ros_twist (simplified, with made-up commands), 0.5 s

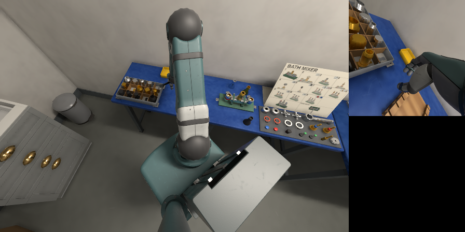R 515 -247 101, 2 -5 -100, 89 -46 4, 35, tips 15 22 124, 21 72 126, 4 72 125. Base. Head -38 62. Camera -9 133 856, 37 -29 -88, -62 -79 0

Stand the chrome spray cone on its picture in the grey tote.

twist: {linear: {x: -0.116, y: -0.209, z: 0.000}, angular: {x: 0.03, y: 0.01, z: -0.49}}
gripper: {position: 0.035}
thumb: {thumb_x: 0.000, thumb_y: 0.000, thumb_z: 0.000}
index: {index_x: 0.000, index_y: 0.000, index_z: 0.000}
middle: {middle_x: 0.000, middle_y: 0.000, middle_z: 0.000}
cmd_vel: {linear: {x: 0.000, y: 0.000}, angular: {z: 0.000}}
head: {pan: 0.00, tilt: 0.00}
